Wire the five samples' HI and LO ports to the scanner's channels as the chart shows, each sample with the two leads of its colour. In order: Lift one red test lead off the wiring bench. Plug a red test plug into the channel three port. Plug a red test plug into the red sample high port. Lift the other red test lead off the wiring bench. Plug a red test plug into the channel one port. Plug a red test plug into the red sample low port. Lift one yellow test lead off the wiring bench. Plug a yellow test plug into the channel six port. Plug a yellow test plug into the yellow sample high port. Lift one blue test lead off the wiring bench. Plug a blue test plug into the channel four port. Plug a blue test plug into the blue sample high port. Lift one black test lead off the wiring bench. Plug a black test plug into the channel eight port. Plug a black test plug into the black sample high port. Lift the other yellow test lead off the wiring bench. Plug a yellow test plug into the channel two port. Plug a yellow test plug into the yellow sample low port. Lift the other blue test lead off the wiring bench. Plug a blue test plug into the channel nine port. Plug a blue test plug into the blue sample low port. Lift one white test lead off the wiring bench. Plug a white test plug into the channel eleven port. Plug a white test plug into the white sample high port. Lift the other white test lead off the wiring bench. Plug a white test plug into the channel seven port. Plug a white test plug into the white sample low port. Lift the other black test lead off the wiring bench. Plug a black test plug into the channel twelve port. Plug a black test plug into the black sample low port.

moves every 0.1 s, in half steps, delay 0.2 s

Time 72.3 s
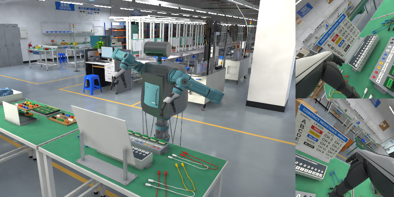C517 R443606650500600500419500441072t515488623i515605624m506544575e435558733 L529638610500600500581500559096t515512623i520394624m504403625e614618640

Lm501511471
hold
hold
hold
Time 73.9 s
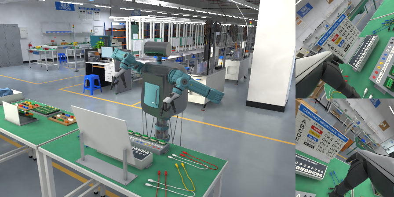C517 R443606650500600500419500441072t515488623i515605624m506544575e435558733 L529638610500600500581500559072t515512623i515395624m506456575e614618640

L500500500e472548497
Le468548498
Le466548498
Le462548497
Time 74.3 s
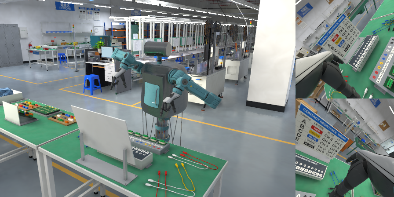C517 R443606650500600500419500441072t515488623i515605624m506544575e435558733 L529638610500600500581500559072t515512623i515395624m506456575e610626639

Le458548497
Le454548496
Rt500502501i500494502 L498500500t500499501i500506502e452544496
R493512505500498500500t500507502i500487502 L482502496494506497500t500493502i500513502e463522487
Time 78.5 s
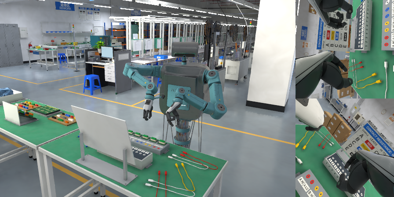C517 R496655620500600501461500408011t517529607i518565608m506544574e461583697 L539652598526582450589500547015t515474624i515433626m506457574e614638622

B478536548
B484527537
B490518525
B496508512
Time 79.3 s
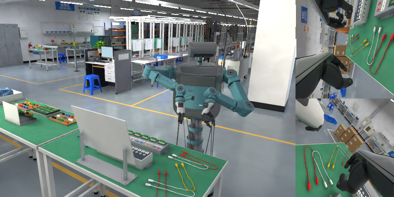C517 R550655607500600500482500402011t517529607i518565608m506544574e499583673 L597652595537582457576500565015t515474624i515433626m506457574e665638635

R502526500 L473486509500502500500
R498554500 L445474518
R494578499 L454478515
R496586500e509550491
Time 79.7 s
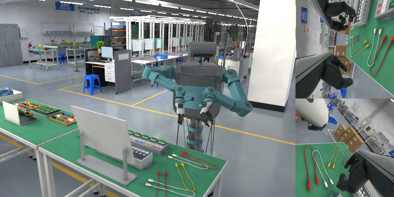C517 R550656607500600500483500402011t517529607i518565608m506544574e499584673 L595651595537582457576500565015t515474624i515433626m506457574e662638634

R500592500e511554491
R500592500e513556492
R496594502498502500500e515560494
R496590500
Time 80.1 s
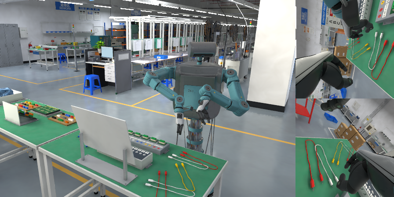C517 R550676607500600501483501402011t517529607i518565608m506544574e500595671 L589649597537582456576500565015t515474624i515433626m506457574e656637633

R498590500
R500588502
R498572500e520548500
R498552500e518532500
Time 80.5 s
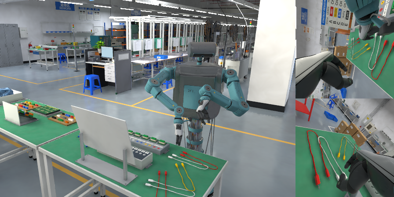C517 R549696607500600500482500402011t517529607i518565608m506544574e504608670 L589649597537582456576500565015t515474624i515433626m506457574e656637633

R500528500
L500500500
hold
hold
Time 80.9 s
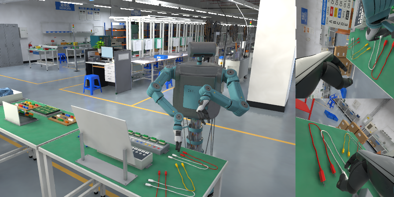C517 R549705607500600500482500402011t517529607i518565608m506544574e507615671 L589649597537582456576500565015t515474624i515433626m506457574e656637633

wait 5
R498500500 L498500500
hold
hold
hold
R519522496500506500500e520532500
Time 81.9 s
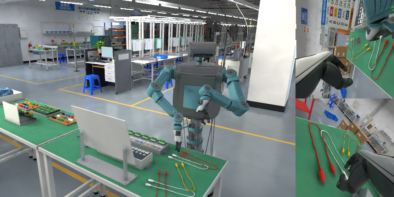C517 R549705607500600500482500402011t517529607i518565608m506544574e507615671 L589649597537582456576500565015t515474624i515433626m506457574e656637633

R535542492500510500500e540554501
R529544495502508500500
R510532497
R502524500
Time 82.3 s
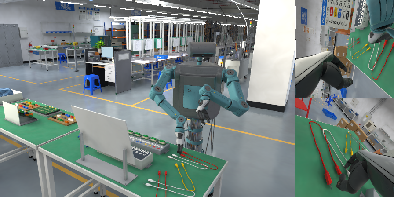C517 R553711606500600500477500403011t517529607i518565608m506544574e511621671 L589649597537582456576500565015t515474624i515433626m506457574e656637633

R500518502
hold
hold
hold
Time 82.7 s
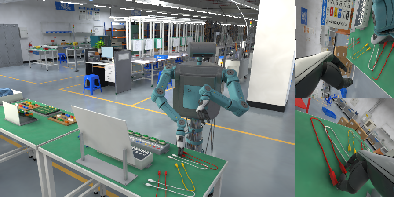C517 R553715606500600501477500403011t517529607i518565608m506544574e515625671 L589649597537582456576500565015t515474624i515433626m506457574e656637633

hold
Rt500505500i500495500
hold
hold
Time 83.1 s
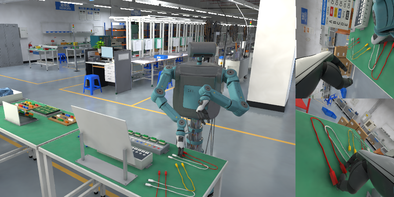C517 R553715606500600500477500403011t517529607i518565608m506544574e515626671 L589649597537582456576500565015t515474624i515433626m506457574e656637633

Ri500495500
Rt501504497i501494497m500500499
Rt502512493i503487493m500500497
Rt502514492i503486492
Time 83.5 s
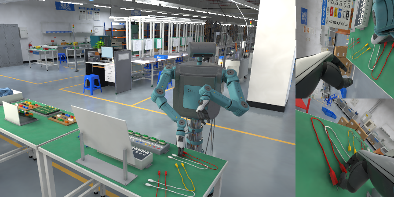C517 R553715606500600500477500403004t517533607i518560608m506544574e515626671 L589649597537582456576500565015t515474624i515433626m506457574e656637633

Rt501512494i502488494m500500497
R500498500t501513494m500500497
R500494500t501514493i502487493m500500497
R500484500t502515492i503486492m500500497
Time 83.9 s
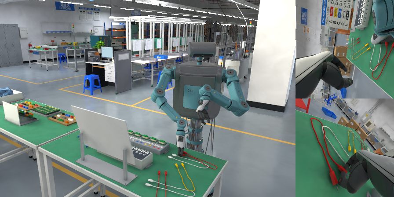C517 R553715606500600500477500403001t518535606i519557607m506544571e515626671 L589649597537582456576500565015t515474624i515433626m506457574e656637633

R500474500t502515491i502485491m500500497
R498458500
R496442498t502517490i503484490m500500497e477460493
R486424496498500502500e468448494
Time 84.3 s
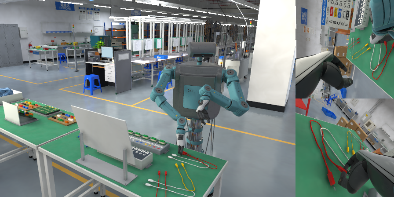C517 R553711606500600500477500403000t517535606i519557607m506544567e513624671 L589649597537582456576500565015t515474624i515433626m506457574e656637633

R478410497496502502500t502518489i503484489m500501498e460440501
R470402496494502501500e455438507
R464400496492502503500e454440513
R465400494492502503500e458440515
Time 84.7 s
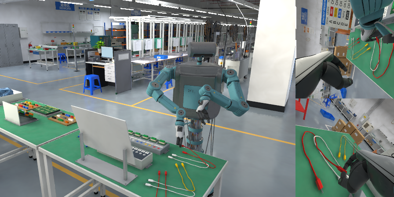C517 R550694605499600498476497403000t517535607i519556608m506544564e506614671 L589649597537582456576500565015t515474624i515433626m506457574e656637633

R465400492492504503500e464440516
R467402492492504503500e468442516
R471400490490502503500e472444519
R477398491490502503500e478444517
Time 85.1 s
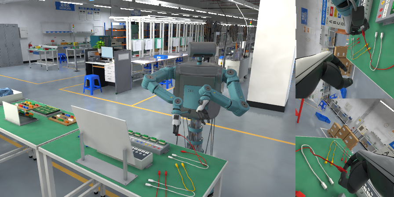C517 R543676604497600492474491404000t517535607i519557608m506545564e497601674 L589649597537582456576500565015t515474624i515433626m506457574e656637633

R481396490490504503500t503518488i503483488m500500499e484442516
R489398491492504503500
R495396489492502503500
R503396490490502503500
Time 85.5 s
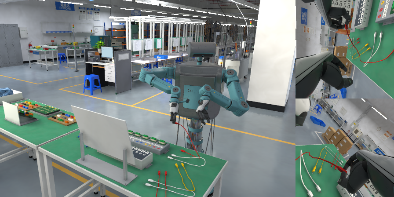C517 R538651601495598483472482406000t517535606i519556608m506545563e492589677 L589649597537582456576500565015t515474624i515433626m506457574e656637633

R509394491489504505500e509446505
R517396492489504505500e516444502
R525398493489502505500e520448500
R529398493487502505500e524450499
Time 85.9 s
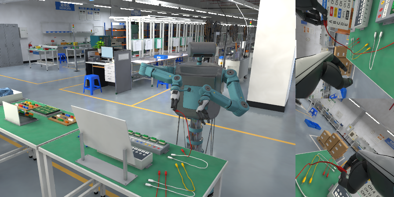C517 R538629599492597476471474408000t517535606i519557608m506545563e492579679 L589649597537582456576500565015t515474624i515433626m506457574e656637633

R531400496487504505500e529452497
R529410495490504503500e524460499
R520430498e520468500
R510444499490500503500e511474505
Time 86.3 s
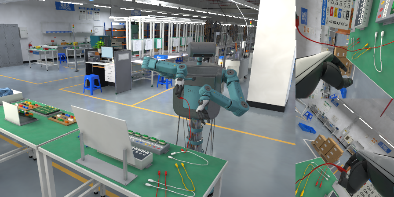C517 R544608598488594468470466411000t517535606i519557608m506545563e497568679 L589649597537582456576500565015t515474624i515433626m506457574e656637633

R504450502477500507500
R502452504469500510500
R502454504466500512500
R502454504464500514500 L490502503
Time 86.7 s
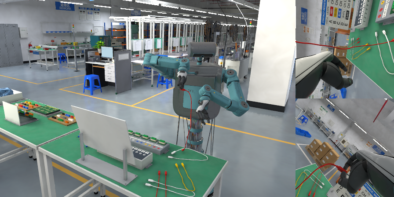C517 R546595597485589457471455416000t517535606i519557608m506545563e500562680 L589649597537582456576500565015t515474624i515433626m506457574e656637633

R500452504464500514500 L473506509
R500448504466500512500e503484508 L451510508
R500442504467500510500e505482509 L430514497
R502444502471500511500e505484507 L419518490
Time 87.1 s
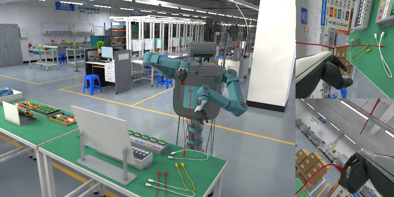C517 R546586597478576438476435428000t517535606i519557608m506545563e499560682 L587649598537582457576500565015t515474624i515433626m506457574e653638633

R500452500479500508500e503488506 L414522492
R502466500487500505500 L415526502
R500484502 L420528514
R500496502498500502500 L429530534
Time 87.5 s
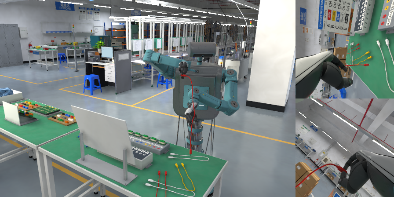C517 R546573597473559424481419444000t517535606i519557608m506545563e500557684 L568654597538582457576499565015t515474624i515433626m506457574e639636634

L443532554500500502500e455504525
L459534557e470500516
L472534547e481496506
L481528520e488488497
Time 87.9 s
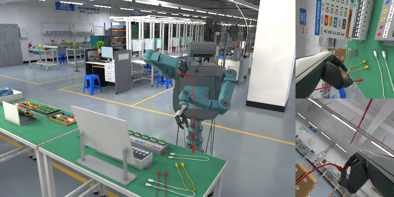C517 R546572598473557423482418446000t517535606i519557608m506545563e500556684 L555660605537582457576500565015t515474624i515433626m506457574e627637639

L485514488500500500500e492476487
L489502474e496474485
L496500483e499486492
Le500496496
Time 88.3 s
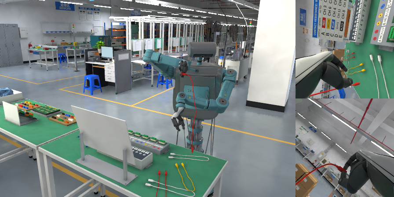C517 R546572598473557423482418446000t517535606i519557608m506545563e500556684 L551665607538582456576500565015t515474624i515433626m506457574e624634639

hold
L500500500
hold
hold
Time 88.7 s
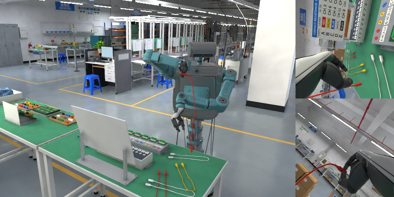C517 R546572598473557423482418446000t517535606i519557608m506545563e500556684 L550665606537582457576500565015t515474624i515433626m506457574e623632638

hold
hold
hold
hold
